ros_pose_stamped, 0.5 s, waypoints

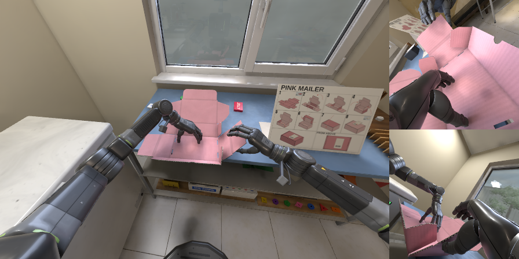R 508 -111 119, 41 72 -56, 27 49 83, 69, tips 15 3 124, 21 88 125, 4 88 125, -12 89 121, -27 90 109. L 586 93 16, 2 -2 -100, -7 100 -2, 89, tips 15 5 124, 21 -98 126, 4 -99 125, -13 -99 122, -28 -99 105. Base. Head 6 38. Camera 123 8 544, 72 8 -69, 11 -99 -1
right_pose: {position: {x: 0.5081, y: -0.1113, z: 0.1190}, orientation: {x: 0.224, y: 0.853, z: 0.455, w: 0.122}}
right_gripper: {position: 0.0693}
right_thumb: {thumb_x: 0.0148, thumb_y: 0.0035, thumb_z: 0.1243}
right_index: {index_x: 0.0209, index_y: 0.0880, index_z: 0.1254}
right_middle: {middle_x: 0.0040, middle_y: 0.0877, middle_z: 0.1254}
right_ring: {ring_x: -0.0125, ring_y: 0.0889, ring_z: 0.1215}
right_little: {little_x: -0.0273, little_y: 0.0900, little_z: 0.1088}
left_pose: {position: {x: 0.5859, y: 0.0930, z: 0.0162}, orientation: {x: -0.033, y: 0.999, z: -0.009, w: 0.008}}
left_gripper: {position: 0.0892}
left_thumb: {thumb_x: 0.0154, thumb_y: 0.0054, thumb_z: 0.1244}
left_index: {index_x: 0.0211, index_y: -0.0983, index_z: 0.1256}
left_middle: {middle_x: 0.0041, middle_y: -0.0992, middle_z: 0.1252}
left_ring: {ring_x: -0.0127, ring_y: -0.0994, ring_z: 0.1218}
left_little: {little_x: -0.0280, little_y: -0.0992, little_z: 0.1051}
base: {forward: 0.0000, left: 0.0000, turn_left: 0.000}
head: {pan: 0.106, tilt: 0.664}

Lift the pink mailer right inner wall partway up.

right_pose: {position: {x: 0.5044, y: -0.0353, z: 0.1444}, orientation: {x: 0.136, y: 0.873, z: 0.463, w: 0.072}}
right_gripper: {position: 0.0652}
right_thumb: {thumb_x: 0.0144, thumb_y: 0.0080, thumb_z: 0.1242}
right_index: {index_x: 0.0209, index_y: 0.0881, index_z: 0.1254}
right_middle: {middle_x: 0.0039, middle_y: 0.0871, middle_z: 0.1249}
right_ring: {ring_x: -0.0125, ring_y: 0.0891, ring_z: 0.1215}
left_pose: {position: {x: 0.5842, y: 0.0942, z: -0.0012}, orientation: {x: -0.032, y: 0.999, z: 0.004, w: 0.001}}
left_gripper: {position: 0.0746}
left_thumb: {thumb_x: 0.0134, thumb_y: -0.0014, thumb_z: 0.1248}
left_index: {index_x: 0.0211, index_y: -0.0981, index_z: 0.1255}
left_middle: {middle_x: 0.0030, middle_y: -0.1041, middle_z: 0.1264}
left_ring: {ring_x: -0.0127, ring_y: -0.0996, ring_z: 0.1218}
left_little: {little_x: -0.0278, little_y: -0.0999, little_z: 0.1046}
base: {forward: 0.0002, left: 0.0001, turn_left: 0.000}
